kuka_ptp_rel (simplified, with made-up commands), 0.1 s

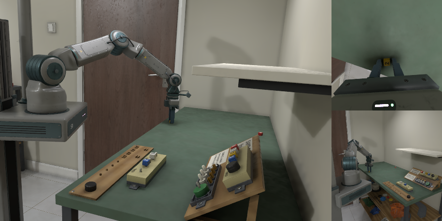R joints -52 66 -36 70 40 56 3, 598 345 818, 0 -1 -100, 13 -99 1, 31. Torso joints 534. Base. Camera 451 -1056 1164, 8 98 -20, 100 -7 6

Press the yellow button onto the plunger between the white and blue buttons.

PTP_REL {A1 0.01, A2 0.05, A3 0.02, A4 -0.06, A5 -0.02, A6 0.01, A7 0.03}
GRIP(8.5)
